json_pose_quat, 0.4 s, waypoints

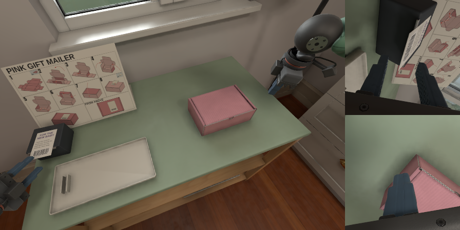R 794 -264 163, 8 1 -100, -82 57 -6, 0. L 767 608 89, 89 -25 -39, 40 1 92, 40. Base. Camera 482 161 579, 59 -9 -80, -23 -97 -6
{"right": {"position": [0.794, -0.264, 0.163], "rotation": [0.039, -0.463, 0.885, -0.015], "gripper": 0.000}, "left": {"position": [0.767, 0.608, 0.089], "rotation": [0.461, 0.634, 0.540, 0.306], "gripper": 0.040}, "base": [0.000, 0.000, 0.000]}

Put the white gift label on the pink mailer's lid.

{"right": {"position": [0.796, -0.264, 0.161]}, "left": {"position": [0.769, 0.606, 0.090]}}
